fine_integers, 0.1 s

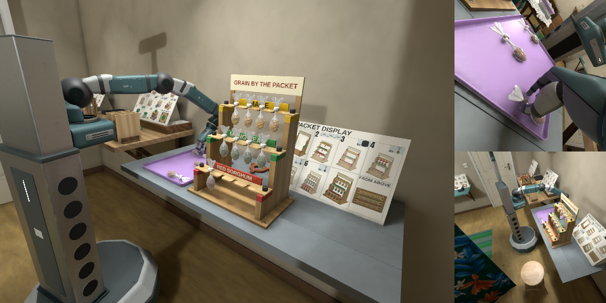R 535 -272 32, 7 15 -99, -96 29 -2, 12, tips 15 28 124, 15 67 125, 6 43 74. Base. Camera -477 -874 446, 86 39 -33, 42 -91 4
53487,-27165,3211,-17920,24000,1253,1178,1542,2831,12444,1521,6678,12515,629,4339,7414,0,0,0

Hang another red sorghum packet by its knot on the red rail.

53538,-27078,2400,-17902,23958,1144,673,1542,3231,12444,1521,6278,12515,641,4359,7467,5,0,2
